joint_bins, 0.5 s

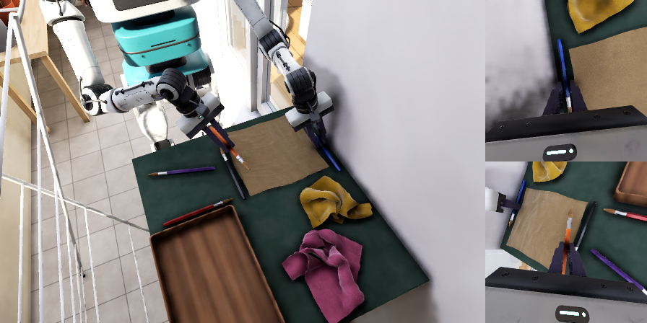R joints 41 2 -43 90 37 -90 41, 507 74 75, 24 41 -88, 23 -90 -36, 12. L joints 39 22 -21 78 9 -103 7, 574 366 25, 18 33 -93, 0 -94 -33, 20. Torso joints 376. Base. Camera 1050 -75 784, -54 19 -82, 38 92 -3

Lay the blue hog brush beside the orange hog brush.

122 112 128 119 98 137 174 0 126 128 128 125 128 133 128 40 128 128 128 128
